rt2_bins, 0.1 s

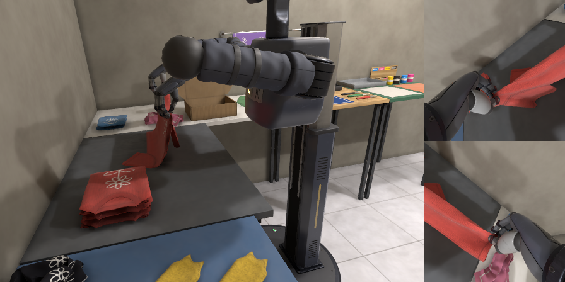R 420 -452 199, -1 0 -100, 100 1 -1, 0, tips 20 47 121, 23 61 127, 5 51 123, -13 50 122, -28 52 109. L 415 -76 199, 0 0 -100, -100 -1 0, 0, tips 16 -44 122, 20 -59 125, 3 -57 125, -13 -52 121, -28 -54 109. Base. Camera 484 847 457, -21 -90 -38, -97 25 -5

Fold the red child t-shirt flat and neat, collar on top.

0 128 128 128 128 128 128 255 128 128 128 128 128 128 128 128 128 128 128 128 128 128 128 128 128 128 128 128 128 255 128 128 128 128 128 128 128 128 128 128 128 128 128 128 128 128 128 128
